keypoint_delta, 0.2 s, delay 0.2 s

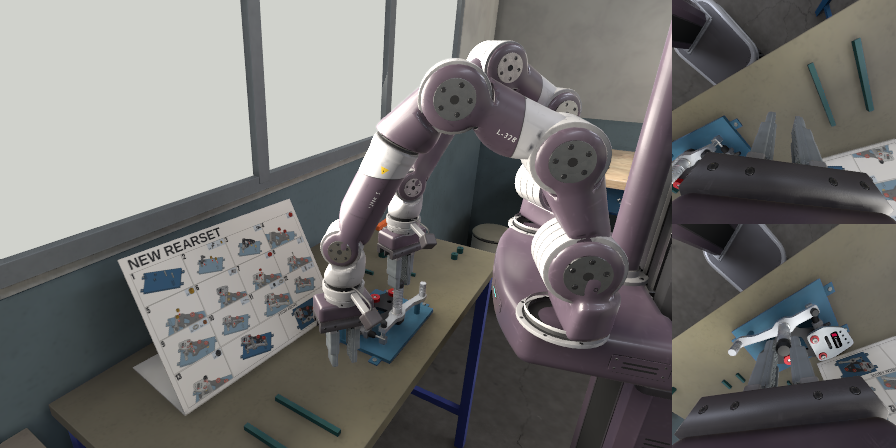R 140 484 826, 0 100 0, -81 0 -59, 21. L 14 522 626, 0 100 0, -95 0 -31, 25. Base. Camera 623, 0 39 92, 100 0 0

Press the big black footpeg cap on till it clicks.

R500499500512500508487499490 L500500500 B500500500
